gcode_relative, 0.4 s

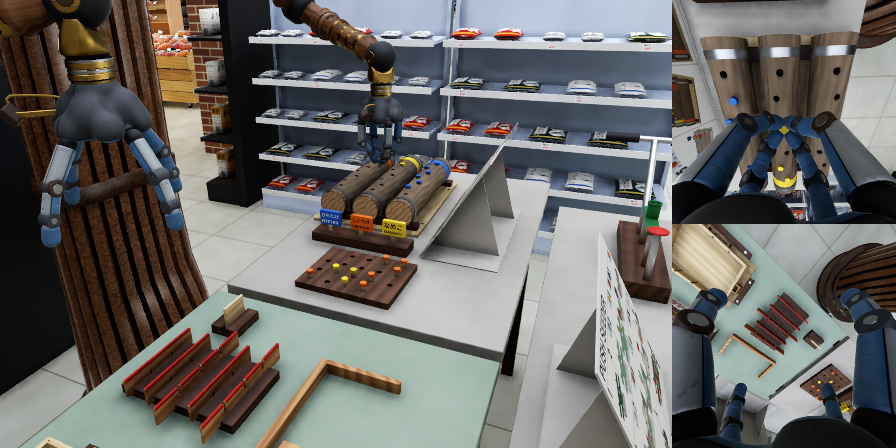R 474 -422 339, 0 0 -100, 0 100 0, 195, tips 0 -110 179, 109 0 179, 0 109 179, -109 0 179. L 495 458 173, 0 0 -100, -68 -73 0, 10, tips 0 15 179, 15 0 179, 0 -15 179, -15 0 179. Base. Camera 1100 -882 621, -45 79 -41, 87 48 -2

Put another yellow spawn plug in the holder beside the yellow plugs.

T1 G91 G1 X0.0 Y0.4 Z0.1
T2 G91 G1 X-7.7 Y85.4 Z-8.9 A0.0 B0.0 C0.0 S0.0
